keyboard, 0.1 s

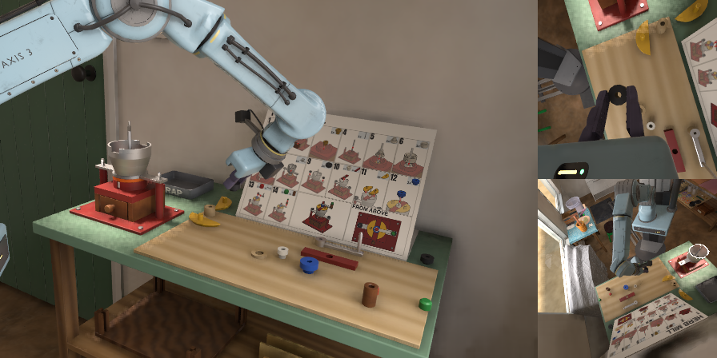R -39 268 833, -53 77 35, 55 0 84, 25. Base. Camera 429, 2 30 95, 100 -7 0

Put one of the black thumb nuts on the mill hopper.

> a20 r2 w17 q7 x25
